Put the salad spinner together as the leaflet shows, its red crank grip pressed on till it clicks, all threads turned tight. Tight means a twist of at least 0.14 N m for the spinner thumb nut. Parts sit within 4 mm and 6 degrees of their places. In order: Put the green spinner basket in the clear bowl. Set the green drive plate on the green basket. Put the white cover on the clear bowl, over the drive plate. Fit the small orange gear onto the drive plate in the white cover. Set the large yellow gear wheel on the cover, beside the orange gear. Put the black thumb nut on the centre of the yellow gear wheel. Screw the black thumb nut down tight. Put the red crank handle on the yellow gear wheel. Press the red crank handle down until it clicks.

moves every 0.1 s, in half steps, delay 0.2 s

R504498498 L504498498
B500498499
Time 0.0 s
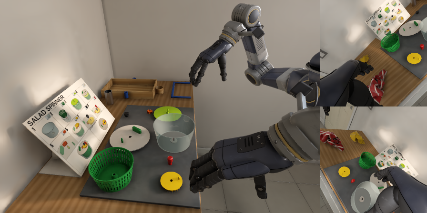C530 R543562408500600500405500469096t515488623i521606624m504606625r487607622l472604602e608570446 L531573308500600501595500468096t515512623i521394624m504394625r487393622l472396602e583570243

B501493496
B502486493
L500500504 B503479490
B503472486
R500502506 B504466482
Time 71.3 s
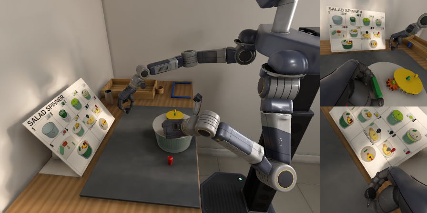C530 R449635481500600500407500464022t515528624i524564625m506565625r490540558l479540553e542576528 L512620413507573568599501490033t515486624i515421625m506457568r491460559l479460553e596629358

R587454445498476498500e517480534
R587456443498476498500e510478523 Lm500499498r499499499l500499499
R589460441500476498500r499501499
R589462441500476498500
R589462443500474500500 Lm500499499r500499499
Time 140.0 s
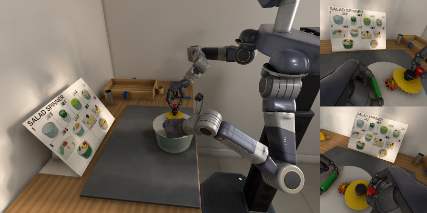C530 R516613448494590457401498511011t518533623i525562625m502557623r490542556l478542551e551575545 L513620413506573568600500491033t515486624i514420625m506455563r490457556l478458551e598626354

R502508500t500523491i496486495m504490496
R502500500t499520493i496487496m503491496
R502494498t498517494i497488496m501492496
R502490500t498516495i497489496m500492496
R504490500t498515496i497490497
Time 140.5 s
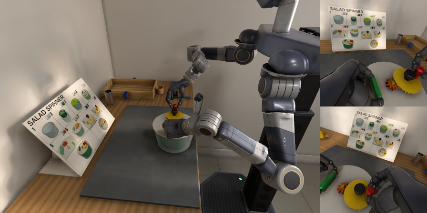C530 R516613449495591458401500511014t519533623i525563626m505559625r489543556l478542551e551575545 L512620413506573568600500491033t515486624i514421625m506455563r490457556l478458551e598626354

R504496500t498511497i497492498m500494497
R504500500t498508498i498493498m501495498
R502502500
Ri498493498
Ri498494498m501496498
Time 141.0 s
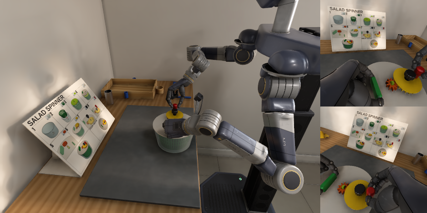C530 R516612449495591458401500511015t518532624i525563626m505559625r489543556l478542551e551574545 L512620413506573568600500491033t515486624i514421625m506455563r490457556l478458551e598626354

Rt499510497i498493498m501495498
Rt499506499i499495499m500497499 Lt500486498i502514498
R502498500t499502500i500498500m500499500 Lt500495500i501505500
R502496500t500499500i500501500m500501500 L502498500t500501500i500499500
Rt500498500i500502500m500502500 L502496500t500502500i500498500
R502494500t500497500i500503500m500503500 L502494502t501503500i500497500
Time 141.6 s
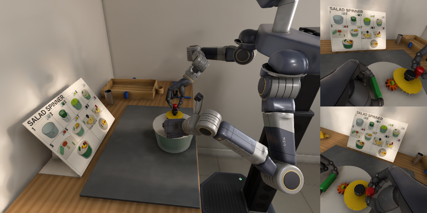C530 R516612449495591458401500511016t518531624i525564626m505560625r489543556l478542551e551575545 L512620413506573568600500491034t514487624i515420626m506455563r490457556l478458551e598626354

R504480500t500496500i500504500m500504500e498484502 L504480502t501504500i500496500
R504466502t499488500i499511499m500514500r500498503l501498502e498476504 L502466498t500511500i500489500m500501505r500502504l500502504
R507454515t498490500i499510499m501514500r500499503l501497503e505474510 L501452486t500513500i500487500m500502507r500501504l500501503
R508444529m501510500r500498506l500498505e516474525 L500444472t500510500m500501509r500502507l501502506
R512440549t498497500r500500504e533476543 L500442452i501496500m500500506r500500504
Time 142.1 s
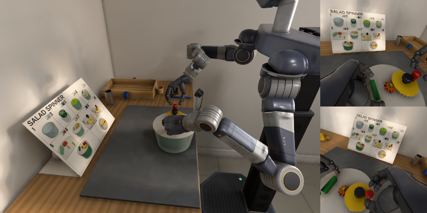C530 R516607449495591458401500511035t517522625i525572626m505570625r490542558l478541552e551571545 L513615413506573568600500491047t515495624i514411626m506456565r490458558l478460553e595624351

R517442564r500500503l500500502e546478552 L499442438t500501500m500499504r500500503l500500503
R519448568r500500502l501500502e554482555 L501446434r500500502l500500502
R517456564i499500500r500500502e554490551 L501454436r500500502
R513464557r500500502l501500502e549496542 L499464442m500500501
R512472551r500500502l500500502 L498472450r500501501l501500501
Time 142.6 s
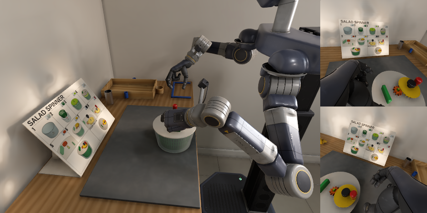C530 R519592464495591458401500511045t515517624i524577625m506576625r490541563l478539557e560565556 L512599398506573568600500491058t515503624i515404626m506456573r490459564l478461558e592614341

R511482543 L499482458r500501501
R509492535r500499501 L501490466
R506498521r500499501 L501498482r500500501
L502500494
L502500500
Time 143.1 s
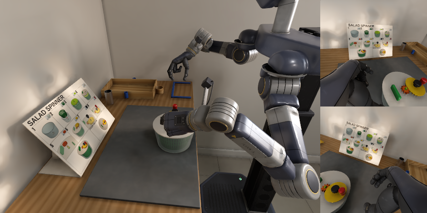C530 R521587475495591458401500511045t515517624i523577625m506576625r490541566l478539559e572566565 L512594386506573568600500491057t515503624i515404626m506456574r490460566l479461559e593609337

R502500498
hold
hold
hold
hold
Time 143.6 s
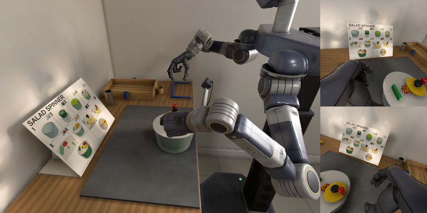C530 R521587475495591458401500511045t515517624i523577625m506576625r490540566l478539559e572566566 L512594386506573568600500491057t515503624i515404626m506456574r490460566l479461560e593609337

hold
hold
hold
hold
hold
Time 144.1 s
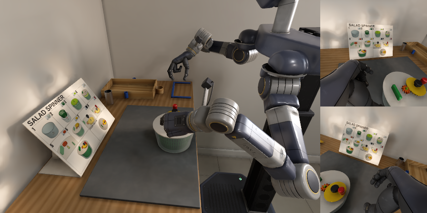C530 R521587475495591458401500511045t515517624i523577625m506576625r490540566l478539559e572566566 L512594386506573568600500491057t515503624i515404626m506456574r490460566l479461560e593609337

hold
hold
hold
hold
hold
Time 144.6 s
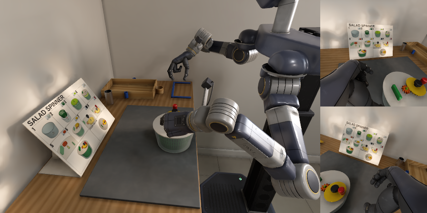C530 R521587475495591458401500511045t515517624i523577625m506576625r490540566l478539559e572566566 L512594386506573568600500491057t515503624i515404626m506456574r490460566l479461560e593609337

done
